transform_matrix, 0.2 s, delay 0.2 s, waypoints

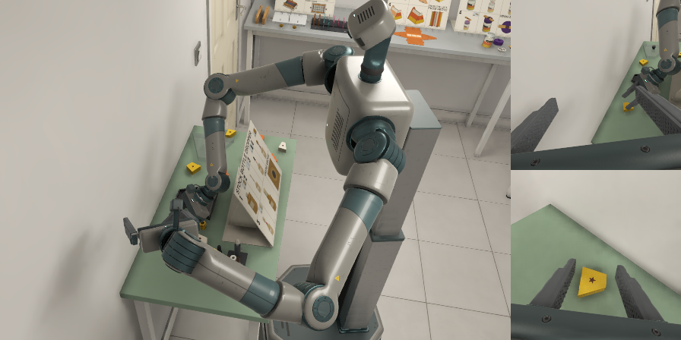R 677 31 61, 69 25 -68, 33 -94 -1, 66. L 669 324 459, 34 -81 -48, -94 -32 -12, 128. Base. Camera 522 1122 1350, -10 -73 -67, -99 9 5
right matrix: 0.638 0.334 0.694 0.677 0.221 -0.942 0.251 0.031 0.738 -0.006 -0.675 0.061; gripper: 0.066
left matrix: 0.062 -0.940 0.336 0.669 -0.491 -0.322 -0.809 0.324 0.869 -0.115 -0.481 0.459; gripper: 0.128
base: 0.000 0.000 0.000

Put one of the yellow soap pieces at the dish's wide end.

right matrix: 0.638 0.334 0.694 0.677 0.221 -0.942 0.250 0.031 0.738 -0.006 -0.675 0.046
left matrix: 0.061 -0.940 0.337 0.669 -0.492 -0.322 -0.809 0.324 0.868 -0.117 -0.482 0.459
